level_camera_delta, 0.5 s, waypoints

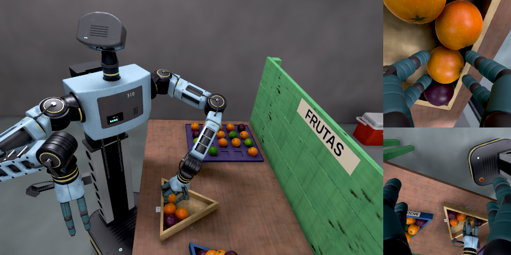R -277 605 411, 0 100 0, -44 0 90, 112, tips 19 -66 131, 19 66 131, -19 66 131, -19 -66 131. L -21 872 676, -34 94 1, -89 -33 -31, 42, tips 19 29 131, 19 -29 131, -19 -30 131, -19 29 131. Base. Camera 928, 5 58 81, 100 -8 0

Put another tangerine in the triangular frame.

R500500500500500500500 L558440560507481495511t500506500i500495500m500495500r500505500 B500500500
